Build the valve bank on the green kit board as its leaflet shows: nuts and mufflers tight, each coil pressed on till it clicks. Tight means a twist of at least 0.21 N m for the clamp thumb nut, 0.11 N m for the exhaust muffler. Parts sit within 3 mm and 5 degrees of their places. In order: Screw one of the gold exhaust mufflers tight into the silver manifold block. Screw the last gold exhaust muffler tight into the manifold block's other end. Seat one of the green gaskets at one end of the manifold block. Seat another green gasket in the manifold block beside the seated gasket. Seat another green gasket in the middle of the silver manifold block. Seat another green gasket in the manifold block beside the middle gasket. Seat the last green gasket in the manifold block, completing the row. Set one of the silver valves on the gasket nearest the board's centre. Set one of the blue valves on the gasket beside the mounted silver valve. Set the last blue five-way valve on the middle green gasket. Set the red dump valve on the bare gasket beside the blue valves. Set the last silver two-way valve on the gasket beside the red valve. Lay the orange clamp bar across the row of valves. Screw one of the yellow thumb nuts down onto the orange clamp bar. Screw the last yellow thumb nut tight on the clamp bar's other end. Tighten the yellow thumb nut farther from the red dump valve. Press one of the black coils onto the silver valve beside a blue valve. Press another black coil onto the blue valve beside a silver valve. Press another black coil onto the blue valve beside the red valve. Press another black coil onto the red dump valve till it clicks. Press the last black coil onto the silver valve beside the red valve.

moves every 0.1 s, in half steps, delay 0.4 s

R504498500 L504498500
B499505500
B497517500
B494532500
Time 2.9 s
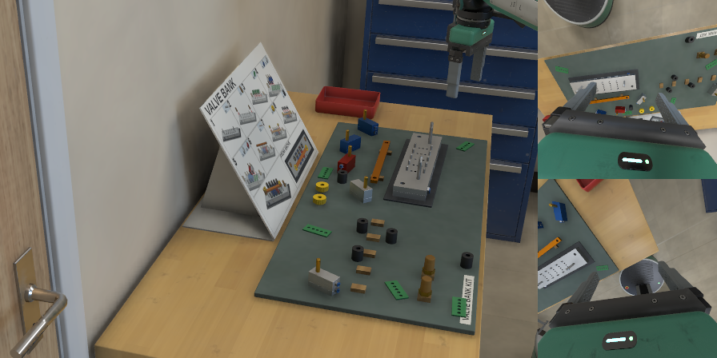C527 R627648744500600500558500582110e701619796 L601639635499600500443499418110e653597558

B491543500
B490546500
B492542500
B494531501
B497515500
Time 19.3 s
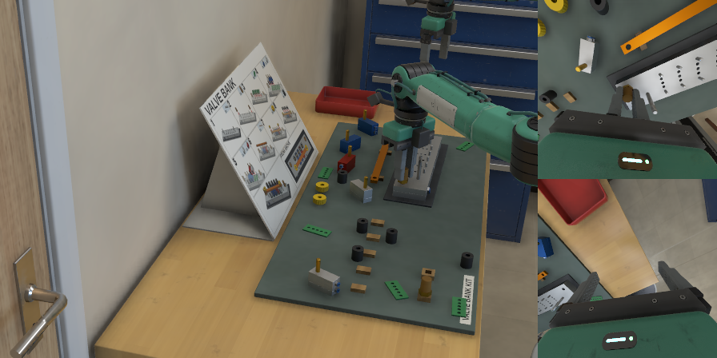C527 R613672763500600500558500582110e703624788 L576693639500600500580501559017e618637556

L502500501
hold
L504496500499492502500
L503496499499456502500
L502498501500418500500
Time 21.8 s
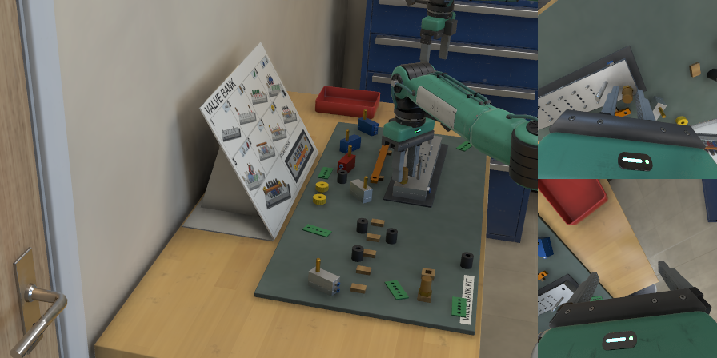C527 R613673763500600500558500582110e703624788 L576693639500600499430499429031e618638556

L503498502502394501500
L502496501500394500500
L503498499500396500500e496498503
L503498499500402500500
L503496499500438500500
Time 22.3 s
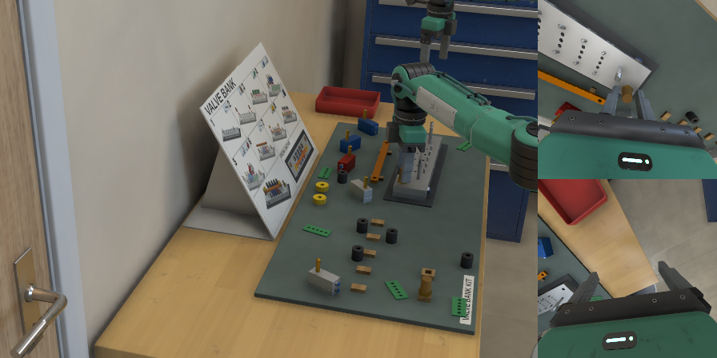C527 R613673763500600500558500582110e703624788 L576693639499600499508499400031e618639556

L503496502500476500500
hold
hold
L503498499500502500469
hold
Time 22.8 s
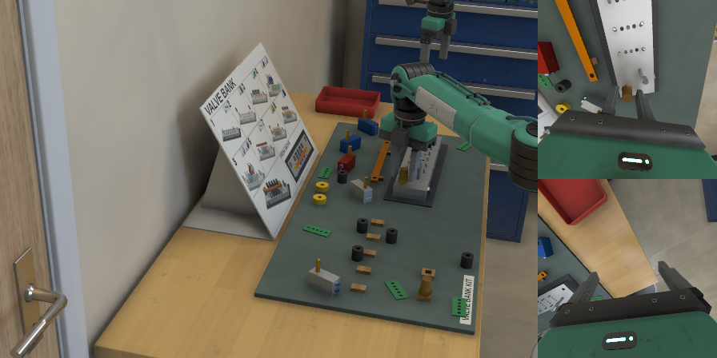C527 R613672763500600500558500582110e703625788 L576693639500600499581499441031e618639556

hold
hold
L502496501499506502500
L502496501499542502500
L502498501500582500500
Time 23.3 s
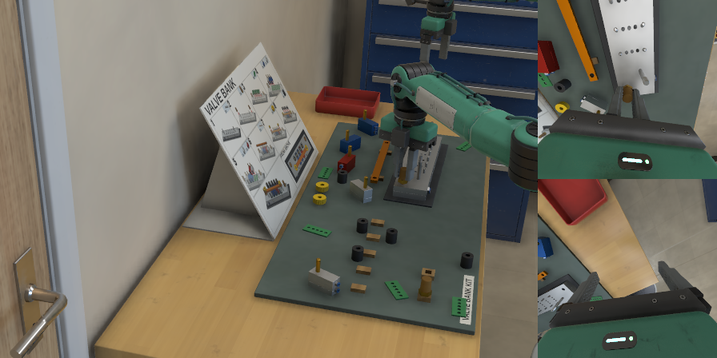C527 R613673763500600500558500582110e703625788 L576693639500600499581499441017e618639556

L503498499500602500500
L503498499500604500500
L503498499500604500500e498496503
L503498499500606500500
L503498499500606500500
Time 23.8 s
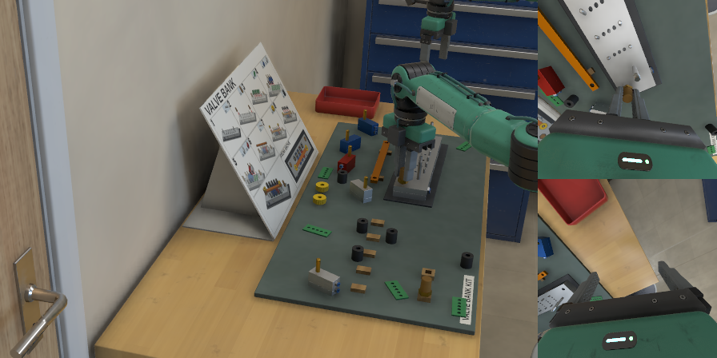C527 R613673763500600500558500582110e703625788 L576693639500600499552499415017e618639556

L503498499498604499500
L503498499498604499500
L503498499500606500500
L503498499500606500500e496492503
L503498499500604500500
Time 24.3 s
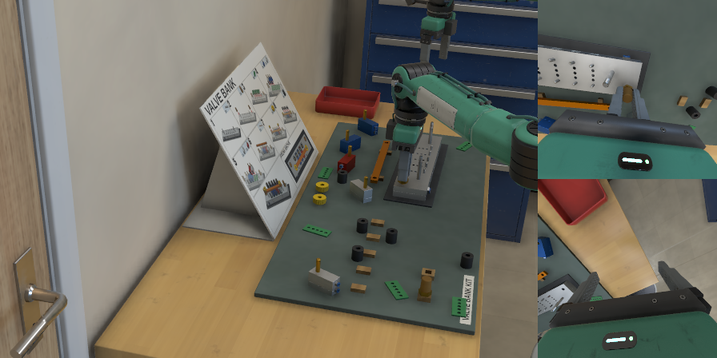C527 R613673763500600500558500582110e703624788 L576693639499600499459499409017e618638556

L503498499500604500500
L503498499500606500500
L503498499500606500500
L503498499498606499500
L503498499497604501500
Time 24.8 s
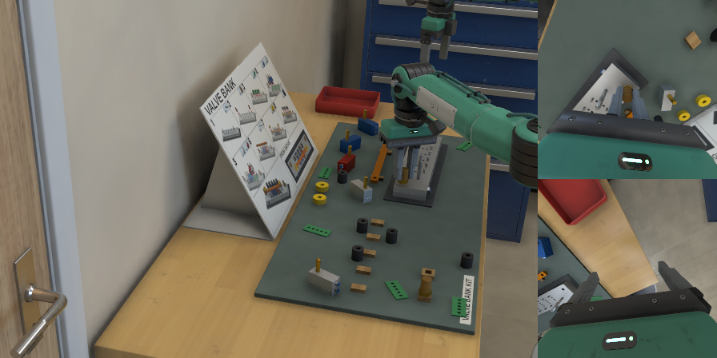C527 R613673764500600500558500582110e703625788 L576693639500600500402500481017e618638556

L503498499500604500500e496496507
L503498499500606500500
L503498499500606500500
L503498499500604500500
L503498499500604500500
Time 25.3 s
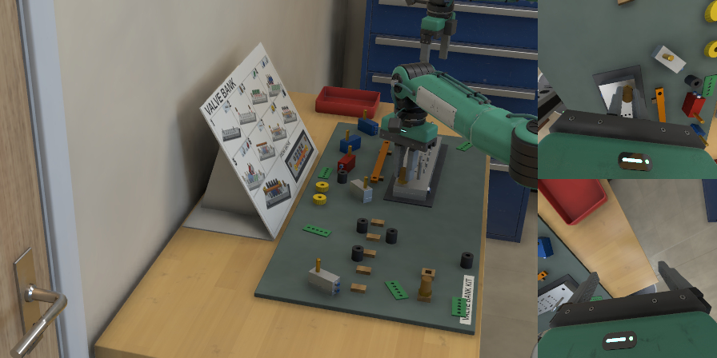C527 R613673763500600500558500582110e703625788 L576693639499600499429500570017e618638556

L503498499500606500500
L502498501500606500500e496492503
L502498501500604500500
L502498501500598500500
L503498499500562500500
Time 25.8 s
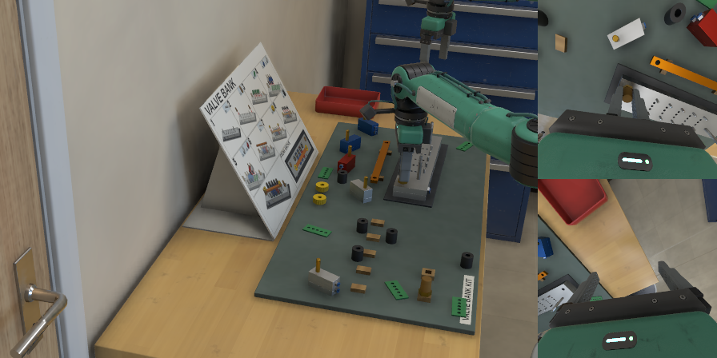C527 R613673763500600500558500582110e703624788 L576693639500600499517501599017e618637556

L503498499500524500500
hold
hold
L502498501500500500514
hold
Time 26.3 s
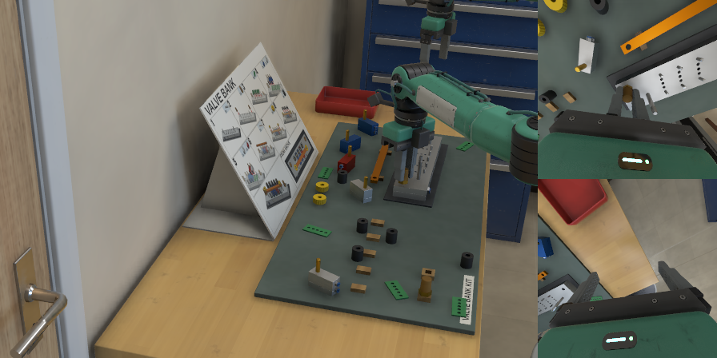C527 R613673763500600500558500582110e703624788 L576693639500600499580501560017e617636556

hold
hold
L503496499500492500500
L503496499499456502500
L503496499499418502500
